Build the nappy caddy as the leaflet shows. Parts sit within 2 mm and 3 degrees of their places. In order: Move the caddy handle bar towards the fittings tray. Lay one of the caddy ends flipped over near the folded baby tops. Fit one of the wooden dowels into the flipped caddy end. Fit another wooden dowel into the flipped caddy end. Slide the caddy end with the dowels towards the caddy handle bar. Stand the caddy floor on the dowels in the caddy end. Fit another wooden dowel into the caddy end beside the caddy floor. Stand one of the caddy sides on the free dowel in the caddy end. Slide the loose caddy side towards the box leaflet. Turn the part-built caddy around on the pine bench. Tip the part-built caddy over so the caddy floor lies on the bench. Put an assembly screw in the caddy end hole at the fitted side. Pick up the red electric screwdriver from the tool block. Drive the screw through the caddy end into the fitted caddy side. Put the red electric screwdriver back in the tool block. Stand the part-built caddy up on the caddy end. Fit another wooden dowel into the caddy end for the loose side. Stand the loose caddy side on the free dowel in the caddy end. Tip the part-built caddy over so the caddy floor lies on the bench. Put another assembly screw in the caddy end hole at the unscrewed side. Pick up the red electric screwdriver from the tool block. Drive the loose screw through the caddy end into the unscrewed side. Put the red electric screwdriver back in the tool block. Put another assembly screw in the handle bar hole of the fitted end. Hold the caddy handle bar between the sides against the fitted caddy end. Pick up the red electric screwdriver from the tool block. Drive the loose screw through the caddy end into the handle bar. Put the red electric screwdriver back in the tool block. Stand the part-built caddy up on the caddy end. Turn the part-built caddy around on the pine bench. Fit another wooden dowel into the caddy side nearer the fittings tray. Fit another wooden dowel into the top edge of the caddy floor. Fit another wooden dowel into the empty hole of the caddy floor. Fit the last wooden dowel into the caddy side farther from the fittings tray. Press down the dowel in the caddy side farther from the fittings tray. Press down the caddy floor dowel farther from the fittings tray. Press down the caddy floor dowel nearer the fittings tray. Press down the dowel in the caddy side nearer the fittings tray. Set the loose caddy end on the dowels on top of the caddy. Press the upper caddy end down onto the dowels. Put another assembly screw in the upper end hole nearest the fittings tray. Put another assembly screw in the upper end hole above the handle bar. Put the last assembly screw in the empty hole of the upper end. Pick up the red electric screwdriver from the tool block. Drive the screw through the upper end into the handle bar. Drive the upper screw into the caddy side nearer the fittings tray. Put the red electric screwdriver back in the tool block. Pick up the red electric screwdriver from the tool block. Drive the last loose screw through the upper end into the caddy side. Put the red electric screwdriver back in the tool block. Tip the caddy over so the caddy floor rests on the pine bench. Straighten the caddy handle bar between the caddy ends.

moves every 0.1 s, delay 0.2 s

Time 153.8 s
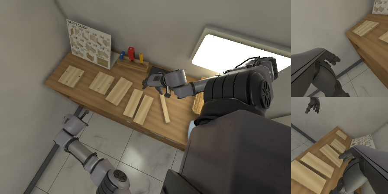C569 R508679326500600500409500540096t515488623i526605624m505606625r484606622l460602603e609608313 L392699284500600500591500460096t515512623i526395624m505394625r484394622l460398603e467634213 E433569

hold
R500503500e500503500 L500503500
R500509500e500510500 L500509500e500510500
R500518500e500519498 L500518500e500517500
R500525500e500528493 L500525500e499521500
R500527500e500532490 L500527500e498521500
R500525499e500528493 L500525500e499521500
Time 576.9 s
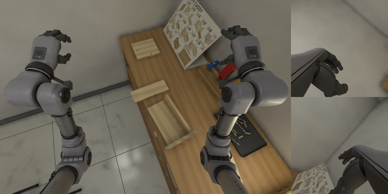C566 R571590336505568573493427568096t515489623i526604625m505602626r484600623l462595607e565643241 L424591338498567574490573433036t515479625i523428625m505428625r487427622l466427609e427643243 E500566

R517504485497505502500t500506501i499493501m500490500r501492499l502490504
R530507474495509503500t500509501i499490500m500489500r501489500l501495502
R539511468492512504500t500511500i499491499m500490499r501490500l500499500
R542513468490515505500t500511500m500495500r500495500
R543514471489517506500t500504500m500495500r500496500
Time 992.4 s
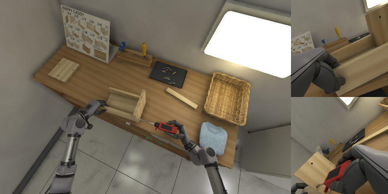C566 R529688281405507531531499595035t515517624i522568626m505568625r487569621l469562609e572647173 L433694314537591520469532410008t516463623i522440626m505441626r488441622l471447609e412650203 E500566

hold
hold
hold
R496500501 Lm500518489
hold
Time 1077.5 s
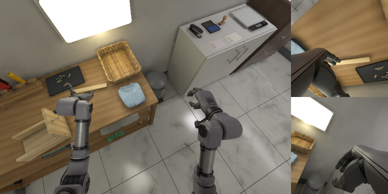C566 R554647308482590539496460592023t515528624i522566625m505566625r489540566l473538560e551654199 L400667333455526586457410505096t515512623i526397625m505394625r484394621l460398603e426651219 E500566

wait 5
L501502503501494495500t500492501i500502500m500503500r500504500l500502501
L501504506502487489500t500489501i499506500m500507500r501507500l501505502
L502506510503480484500t500486501i499508500m500510500r501510500l502507503
L501508511504477482500t500488500i499507499m500511500r501511500l501506503
L501509512504476481500t500489500i499507499m500511500r501511500l501506503
L501509512504476480500t500494500i499509500m500511500r501511500l502507503
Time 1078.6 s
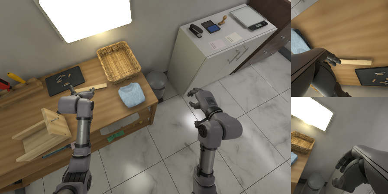C566 R554647308482590539496460592023t515528624i522566625m505566625r489540566l473538560e551654199 L400669335444531576443418492082t515500624i525405626m505402625r485402621l462404606e428651224 E500566

L501508512503476481500t500495500i500505500m500506500r501506500l501507502
L500508512503476481500i500505500m500505500r500505500l502508501
L500508512504475481500t500495500i500501500m500501500r500503500
L500509512504476480500t500485499i500506500m500503500
L500509511504476480500t499500500i500502500
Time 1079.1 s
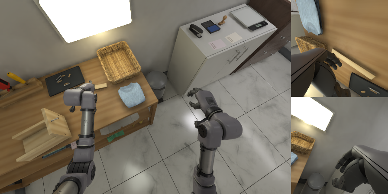C566 R554647308482590539496460592023t515528624i522566625m505566625r489540566l473538560e551654199 L400674340430550551430442460062t515490624i524414625m505414625r486415621l464415609e431648233 E500566

L498508512504476480500
L498508512503476481500m500501500
L498509512504475481500
L498508512504475481500
L498508511504476480500
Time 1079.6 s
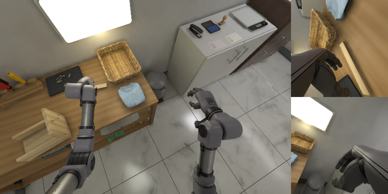C566 R554647308482590539496460592023t515528624i522566625m505566625r489540566l473538560e551654199 L400679345435572524439468428058t514489624i524417625m505416625r486416621l464416609e430644241 E500566

L498508511504476480500
L498509511504476481500
L497509510504476481500
L497509510504476481500
L496509510504476481500
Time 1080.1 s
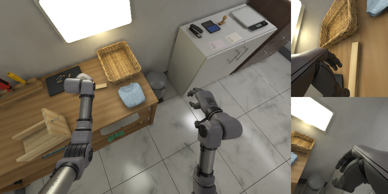C566 R554647308482590539496460592023t515528624i522566625m505566625r489540566l473538560e551654199 L399685350457590505469490406058t514490624i524417625m505416625r486416621l464416609e427640248 E500566

L497509510504477481500
L497509509504478482500
L497508508503480484500
L498506506502484487500
L499504505502488491500
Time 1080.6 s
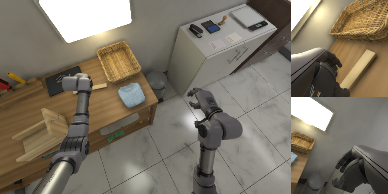C566 R554647308482590539496460592023t515528624i522566625m505566625r489540566l473538560e551654199 L399690355488599499508500400058t514490624i524417625m505416625r486416621l464416609e425636254 E500566

L499503502501494495500
hold
L500500500500500500500
L500500500
L501502500
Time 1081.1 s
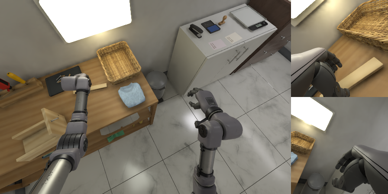C566 R554647308482590539496460592023t515528624i522566625m505566625r489540566l473538560e551654199 L399691357500600499522499402058t514490624i524417625m505416625r486416621l464416609e424635255 E500566

L500509500
L500517501501499500500
L500522501
L501523501
L500519501
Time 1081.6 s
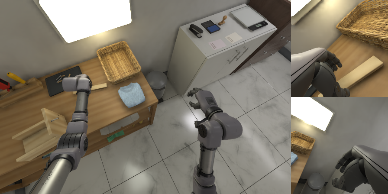C566 R554647308482590539496460592023t515528624i522566625m505566625r489540566l473538560e551654199 L399696357500600500522500403058t514490624i524417625m505416625r486416621l464416609e425634256 E500566

L500514501
L500508500
hold
hold
hold
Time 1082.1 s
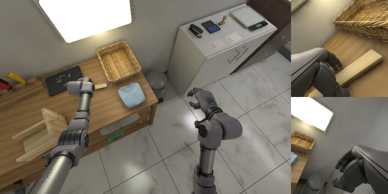C566 R554647308482590539496460592023t515528624i522566625m505566625r489540566l473538560e551654199 L399703357500600500523500403058t514490624i524417625m505416625r486416621l464416609e426632259 E500566

Lt501496500i500503500m500504500r500504500l501505500
Lt501494500i500505500m500505500r500505500l501506500
Lm500505500r500505500l501506500
Lt500495500i500505500m500505500r500505500l501506500
Lt500496500i500505500m500505500r500505500l501506500
Li500505500m500505500r500505500l501506500
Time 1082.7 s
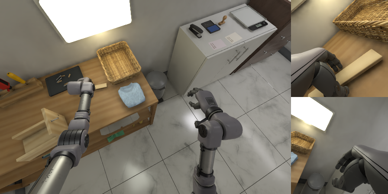C566 R554647308482590539496460592023t515528624i522566625m505566625r489540566l473538560e551654199 L399703357500600500523500403047t515484624i523422625m505422625r486422621l466423609e426632259 E500566

Lt500497500i500505500m500505500r500505500l501506500
Lt500496500i500505500m500505500r500505500l501505500
Li500505500m500505500r500505500l501505500
Lt500496500i500505500m500505500r500505500l501505500
Lt500496500i499505500m500505500r500505500l501504500
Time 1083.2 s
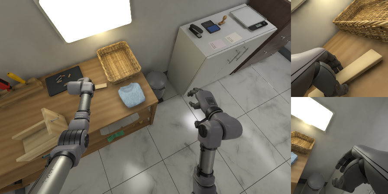C566 R554647308482590539496460592023t515528624i522566625m505566625r489540566l473538560e551654199 L399703357500600500523500403035t515479624i523430625m505430625r487430621l468432609e426632259 E500566

Lt499500500i500501500m500501500r500505500
Lt500491499i500504499m500502499r500501500
Lt501483496i499507498m500503498r500502500
Lt502476494i499510497m500505498r500502499
Lt502478494r500503499
Lt502478494i499512497m500507498r500504499l500502500
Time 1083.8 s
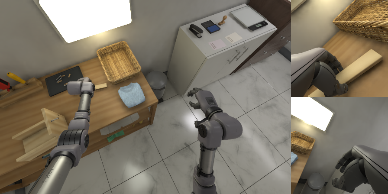C566 R554647308482590539496460592023t515528624i522566625m505566625r489540566l473538560e551654199 L399703357500600500523500403031t515478624i522432625m505432625r487432622l468436609e426632259 E500566

Lr500503499
Li499513497
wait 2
L504493491500503500500
L509487481500508500500
L515490465499514500500
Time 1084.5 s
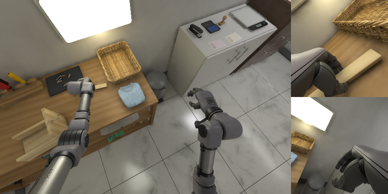C566 R554647308482590539496460592023t515528624i522566625m505566625r489540566l473538560e551654199 L399703357500600500522500403030t515477624i522432626m505432625r487433622l469438609e426634257 E500566

L520496455499518500500
L523499451500520500500
L524500450500521499500
L524500450500521499500
L523500451499520499500
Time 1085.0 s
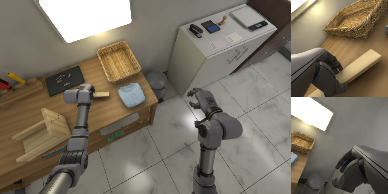C566 R554647308482590539496460592023t515528624i522566625m505566625r489540566l473538560e551654199 L408699337499600501495500400030t515477624i522432626m505432625r487433622l469438609e422647231 E500566

L524500449499521500500
L524501450499521499500
L524501449500521499500
L523500451500520499500
L521500454499519499500
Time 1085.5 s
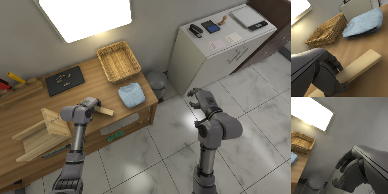C566 R554647308482590539496460592023t515528624i522566625m505566625r489540566l473538560e551654199 L420700312499600500460500408030t515477624i522432626m505432625r487433622l469438609e418651208 E500566

L519502461499517499500
L513508474500512500500
L507513485500506500500
L503511494
hold
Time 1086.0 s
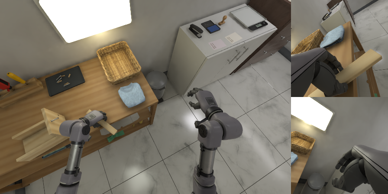C566 R554647308482590539496460592023t515528624i522566625m505566625r489540566l473538560e551654199 L428701292499600501437500422030t515477624i522432626m505432625r487433622l469438609e418651194 E500566

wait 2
Lt501483496i499509498m500505499r500502499
Lt500494499i500503499m500502500r500501500
Lt500501500i500499500m500499500r500499500
Ll500499500
Lt500501500i500499500m500499500r500499500l500498500
Li500499500m500499500r500499500
Lt500503500i500497500m500497500r500497500l499496500
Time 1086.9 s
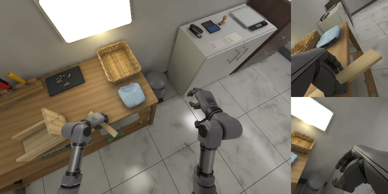C566 R554647308482590539496460592023t515528624i522566625m505566625r489540566l473538560e551654199 L429703291500600500437500423034t515479624i523430626m505431626r487431622l468436609e418651194 E500566

Lt500506500i501492500m500493500r499492500l498492500
Lt500509500i501490500m500490500r499490500l497487501
Lt500506500r499491500l497486500
Lt500502500
hold
hold
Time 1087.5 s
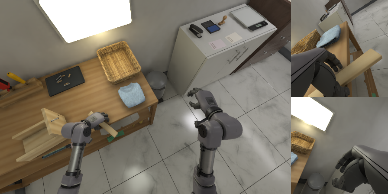C566 R554647308482590539496460592023t515528624i522566625m505566625r489540566l473538560e551654199 L429703291500600500437500423052t515487624i523420626m505420626r486420622l465420609e418651194 E500566

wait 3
L500487500500501500500
L499475500
L499472500
L499477500
L500486500
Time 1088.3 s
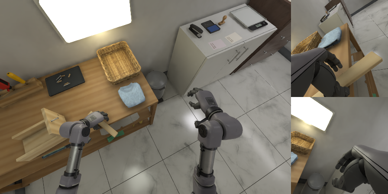C566 R554647308482590539496460592023t515528624i522566625m505566625r489540566l473538560e551654199 L428697292499600500436500423052t515487624i523420626m505420626r486420622l465419609e415650194 E500566

hold
hold
hold
L499494485498495497500t500495500i500504500m500504500r500503500l501504500
L499488470497490495500t500494500i500505500m500506500r500505500l501506500
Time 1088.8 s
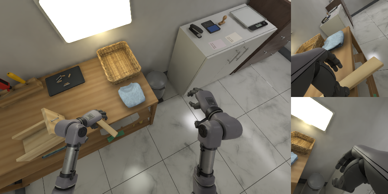C566 R554647308482590539496460592023t515528624i522566625m505566625r489540566l473538560e551654199 L428692291500600500436500423052t515487624i523420626m505420626r486420622l465419609e414650194 E500566

L502483456495485492500i500505500
L508481454494483489500t500489498i500505499m500503499r500504500
L513480458493482485500t500499500i500502500r500501500
L516481462491481482500r500501500
L518483468489480480500i500499500m500499500
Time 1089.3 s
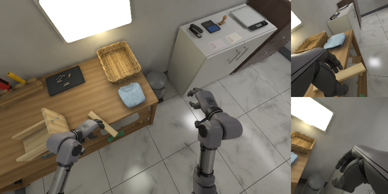C566 R554647308482590539496460592023t515528624i522566625m505566625r489540566l473538560e551654199 L431684272516598493457501410035t515476624i523427625m505426625r487425622l466425609e403640174 E500566

L519486473488480479500
L517490479487480479500
L515492482486480479500
L512495487486481480500
L511498490486481480500
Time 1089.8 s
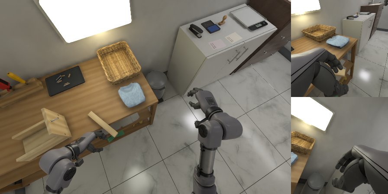C566 R554647308482590539496460592023t515528624i522566625m505566625r489540566l473538560e551654199 L441676258553584485490489401040t515480624i523426625m505425625r487425622l466425609e394629161 E500566

L508501494485480481500
L505503496484480481500
L502505499484480481500
L500507500484479482500
L498510502485479483500
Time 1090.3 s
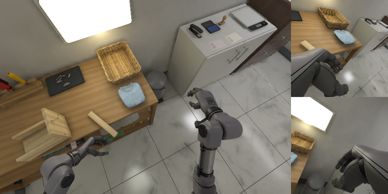C566 R554647308482590539496460592023t515528624i522566625m505566625r489540566l473538560e551654199 L446676255582557490516461409040t515480624i523426625m505425625r487425622l466425609e392625158 E500566

L497512503485479483500
L493513505485479483500
L491515507484479483500
L489517508485479483500
L489518508485479484500
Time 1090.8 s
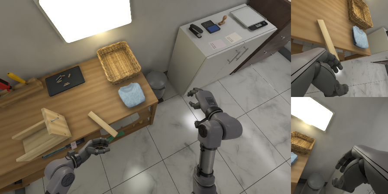C566 R553647308482590539496460592023t515528624i522566625m505566625r489540566l473538560e551654199 L444681258595529512529431433040t515480624i523426625m505425625r487425622l466425609e393625158 E500566

L486520508485478484500
L485521508485478484500
L483522509486477484500
L482523509486477484500
L481525508486477483500
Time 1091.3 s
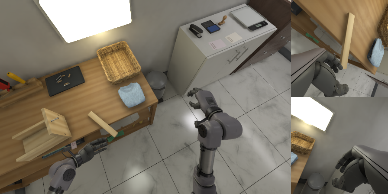C566 R554647308482590539496460592023t515528624i522566625m505566625r489540566l473538560e551654199 L437690264590509543526410465040t515480624i523426625m505425625r487425622l466425609e395628159 E500566

L481525508486478483500
L482524507488479485500
L483522506489481487500
L487519504491485490500
L490513503494489493500
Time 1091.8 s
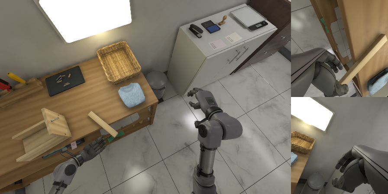C566 R554647308482590539496460592023t515528624i522566625m505566625r489540566l473538560e551654199 L427702269569500573506400494040t515480624i523426625m505425625r487425622l466425609e398632162 E500566

L495507501497494496500
hold
hold
hold
L500500500
hold
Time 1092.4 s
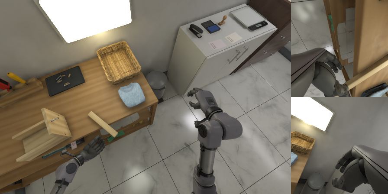C566 R554647308482590539496460592023t515528624i522566625m505566625r489540566l473538560e551654199 L424706270561500579500400500040t515480624i523426625m505425625r487425622l466425609e399633163 E500566

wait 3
L508500509
L517500519
L524500528
L523500529
L519500525
L514500518
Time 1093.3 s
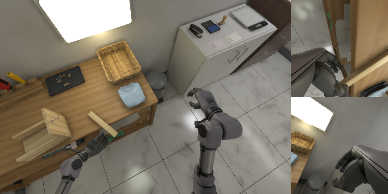C566 R554647308482590539496460592023t515528624i522566625m505566625r489540566l473538560e551654199 L431706278561500579500400500040t515480624i523426625m505425625r487425622l466425609e410641168 E500566

L507500509
L502500503
hold
hold
Lt500498500i500501500m500501500r500502500l500502500
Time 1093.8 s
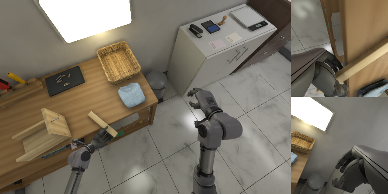C566 R554647308482590539496460592023t515528624i522566625m505566625r489540566l473538560e551654199 L436706284561500579500400500040t515480624i523426625m505425625r487425622l466425609e415645171 E500566

Lt500495500i500505500m500504500r500505500l501505500
Ll501505500
Lt500495500i500504500m500504500r500505500l501505500
Lt500496500i500504500m500504500r500505500l501505500
Lt500496500i500504500m500504500r500505500l501505500
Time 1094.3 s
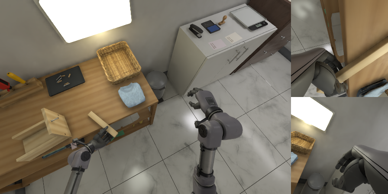C566 R554647308482590539496460592023t515528624i522566625m505566625r489540566l473538560e551654199 L436706284561500579500400500031t515475624i523430625m505429625r487430622l467430609e415645171 E500566

Lt500496500i500504500m500504500r500505500l501504500
Lt500496500i500505500m500504500r500505500l501504500
Lt500496500i500505500m500504500r500505500l501504500
Lt500496500i500505500m500504500r500505500l501504500
Lt500495500i500505500m500504500r500505500l501504500
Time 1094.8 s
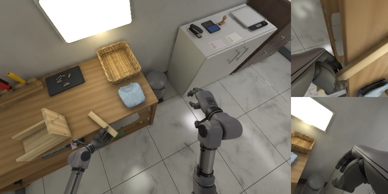C566 R554647308482590539496460592023t515528624i522566625m505566625r489540566l473538560e551654199 L436706284561500579500400500019t515470625i522437625m505435625r488438622l469437609e415645171 E500566

Lt500495500i500505500m500504500r500500499l501504500
Lt499500500i500503500m500504501r500499500l501504500
Li500500499m500504500l501504500
Lt500496499i500502499m500499500l500501500
Lt502477492i499511496m500503498r500503499l500501500
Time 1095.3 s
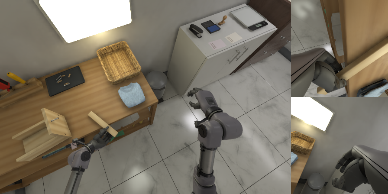C566 R554647308482590539496460592023t515528624i522566625m505566625r489540566l473538560e551654199 L436706284561500579500400500013t515469625i522441626m505441626r488439622l470442609e415645171 E500566

Lt505460481i498520492m500508496r500505498l500502500
Lt507452470i498527487m500513493r501507497l500504499
Lt508454472l500505499
Ll500506498
Lr500505498l500505499
Lm500512494l500505499
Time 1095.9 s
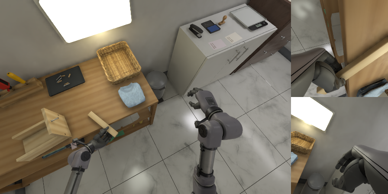C566 R554647308482590539496460592023t515528624i522566625m505566625r489540566l473538560e551654199 L436706284561500579500400500009t514465624i521441625m505441625r488441621l470442610e415645171 E500566

Ll500504499
L500498500
L500489500l500505499
L500479500i498527487l500504499
L500472500i498528486r500504499l499504499
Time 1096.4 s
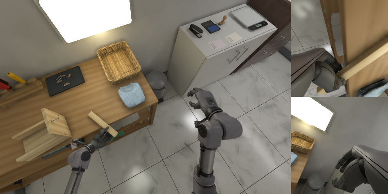C566 R554647308482590539496460592023t515528624i522566625m505566625r489540566l473538560e551654199 L436705284561500579500400500009t514465624i521441625m505441625r488441621l470442609e415644171 E500566

L500471500l499503499
L500475501l499502500
L500482501r500504499l499502500
L501490500i498529485l499502500
L500496500l499503499
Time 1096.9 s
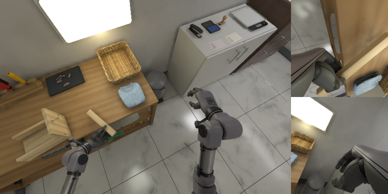C566 R554647308482590539496460592023t515528624i522566625m505566625r489540566l473538560e551654199 L436692284561500579500400500008t516464624i522440626m505441624r488442621l470444609e411641167 E500566

L500499500t507456473l499503499
Ll499503499
L500499501501500501500r500504499l498502500
L499491505503502507500i498530485l498501500
L497481511505505514500l498501500
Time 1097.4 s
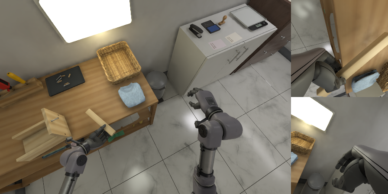C566 R554647308482590539496460592023t515528624i522566625m505566625r489540566l473538560e551654199 L436691284561500579500400500008t516464624i522440626m505441624r488443621l470445609e411641167 E500566

L495471517507508521500t506456473r500505498l498502499
L495465520508510525500l498503499
L495462521509511527500l498502499
L495462521510511528500r500504499l498501500
L495463520510511527500l498500500
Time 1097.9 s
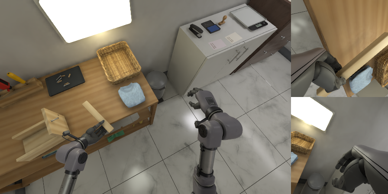C566 R554647308482590539496460592023t515528624i522566625m505566625r489540566l473538560e551654199 L434679291569512572530405488008t516464624i522440626m505441624r488443621l470445609e413644171 E500566

L495462520509511527500l498500500
L496462521509511527500r500505498l498501500
L496463520509510526500l498501500
L497463520510510526500l498501500
L496462520510511527500l498502500
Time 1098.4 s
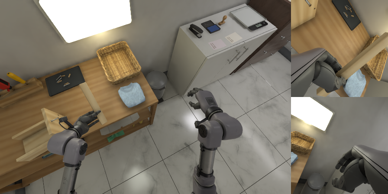C566 R553647308482590539496460592023t515528624i522566625m505566625r489540566l473538560e551654199 L432661301571535561565433464008t516464624i522440626m505441624r488443621l470444609e419650183 E500566

L497463520509511527500l498502500
L497462520509511527500l498502500
L497464520509511527500i497530484l498502499
L497463519510511528500l498502499
L497463519509511527500l497502499
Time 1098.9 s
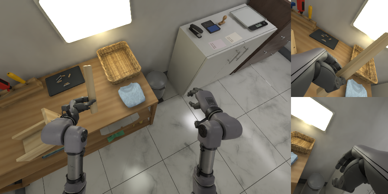C566 R554647308482590539496460592023t515528624i522566625m505566625r489540566l473538560e551654199 L430642311560557556577476442008t516464624i522440626m505441624r488443621l470444609e429653201 E500566

L498463519509511527500m500511495l497501500
L497463520509511527500t506456474l497500500
L497465519509511527500l497500500
L497465518509511527500l497501500
L498464518510511527500l497501500
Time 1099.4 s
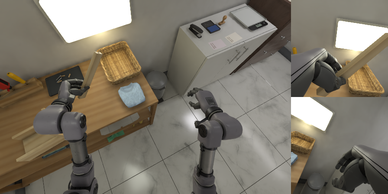C566 R554647308482590539496460592023t515528624i522566625m505566625r489540566l473538560e551654199 L428624320540572557565522427008t516464624i522441626m505441625r488443621l470444609e434653219 E500566

L498465518510511526500l497501500
L498465518509511527500l497501500
L497465518509511527500l497501500
L497465518509511526500l497501500
L497469516509510524500l497501500
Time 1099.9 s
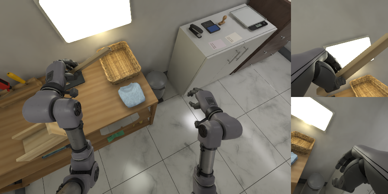C566 R554647308482590539496460592023t515528624i522566625m505566625r489540566l473538560e551654199 L426606330516575564530558424009t515464624i522441626m505441625r488442621l470443609e433648234 E500566

L498473514508508521500l497501500
L499478511506507517500l497501500
L499484508504505513500l497502500
L499492504502503507500l497502500
Ll497502500
